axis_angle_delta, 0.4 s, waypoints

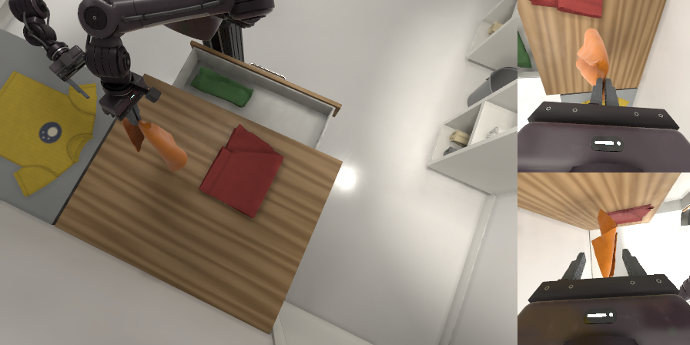R 438 -149 1094, 29 87 -39, -95 30 -3, 69. L 506 112 1252, 26 0 -97, 97 -2 26, 4. Base. Camera 637 533 2011, -18 -8 -98, -42 91 0

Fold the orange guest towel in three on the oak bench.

right position: 0.1 0.1 0.1; rotation: 0.75 0.62 -0.23 2.2
left position: -0.2 0.2 0.5; rotation: 0.10 -0.11 0.99 1.1; gripper: 0.0
base: 0.0 0.0 0.0
